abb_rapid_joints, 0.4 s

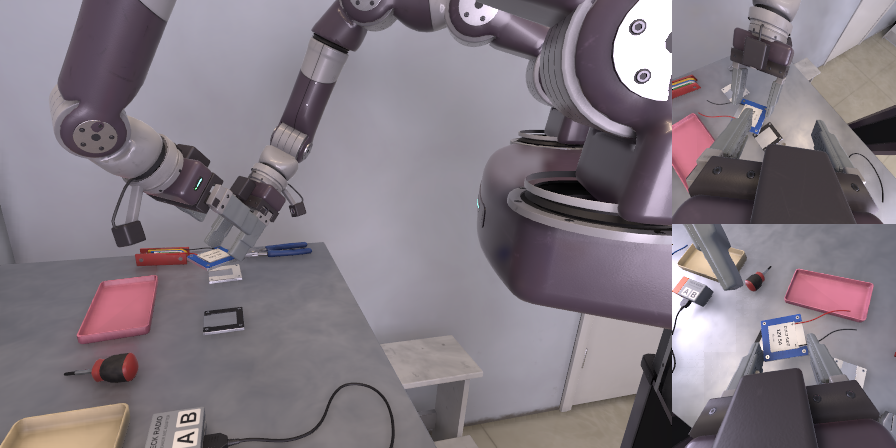R joints -5 58 11 87 -92 -39 36, 554 -4 111, 24 65 -72, 94 -35 0, 63. L joints 5 56 -1 91 -125 -62 35, 500 64 192, -10 -74 -66, -99 16 -2, 86. Torso joints 876. Camera 137 527 375, 35 -88 -32, -93 -38 1
T_ROB_R: MoveAbsJ [-5.2,58.3,10.9,86.5,-91.8,-38.6,36.2], vmax, fine, tool0;
T_ROB_R: g_MoveTo 63.4;
T_ROB_L: MoveAbsJ [5.1,56.4,-0.8,90.8,-124.7,-62.4,35.5], vmax, fine, tool0;
T_ROB_L: g_MoveTo 85.9;
Set_torso [876.4];

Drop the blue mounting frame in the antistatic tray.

T_ROB_R: MoveAbsJ [-14.5,66.8,7.2,74.2,-77.6,-25.5,47.3], vmax, fine, tool0;
T_ROB_R: g_MoveTo 53.2;
T_ROB_L: MoveAbsJ [9.3,51.6,0.4,96.2,-127.4,-63.5,32.4], vmax, fine, tool0;
T_ROB_L: g_MoveTo 93.9;
